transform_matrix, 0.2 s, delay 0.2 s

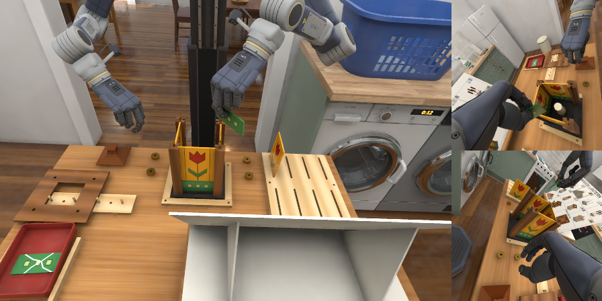R 377 -194 124, 1 0 -100, 40 92 0, 12, tips 15 33 125, 23 60 125, 6 60 125, -10 40 66, -21 39 60. L 462 64 244, -3 -4 -100, -67 74 -2, 0, tips 15 -39 123, 24 -51 125, 6 -51 125, -10 -43 56, -22 -41 51. Base. Camera 973 46 577, -74 4 -67, 0 100 6
right matrix: -0.917 0.399 0.011 0.377 0.399 0.917 0.000 -0.194 -0.011 0.004 -1.000 0.124; gripper: 0.012; thumb: 0.015 0.033 0.125; index: 0.023 0.060 0.125; middle: 0.006 0.060 0.125; ring: -0.010 0.040 0.066; little: -0.021 0.039 0.060
left matrix: -0.743 -0.668 -0.025 0.462 -0.667 0.744 -0.043 0.064 0.047 -0.015 -0.999 0.244; gripper: 0.000; thumb: 0.015 -0.039 0.123; index: 0.024 -0.051 0.125; middle: 0.006 -0.051 0.125; ring: -0.010 -0.043 0.056; little: -0.022 -0.041 0.051
base: 0.000 0.000 0.000

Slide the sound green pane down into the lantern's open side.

right matrix: -0.939 0.344 0.001 0.358 0.344 0.939 0.000 -0.193 -0.001 0.001 -1.000 0.123; index: 0.024 0.061 0.125; middle: 0.006 0.061 0.125
left matrix: -0.517 -0.856 0.018 0.441 -0.854 0.515 -0.066 0.034 0.047 -0.050 -0.998 0.244; thumb: 0.023 -0.084 0.092; index: 0.016 -0.025 0.111; middle: 0.004 -0.028 0.109; ring: -0.011 -0.043 0.056; little: -0.021 -0.041 0.051
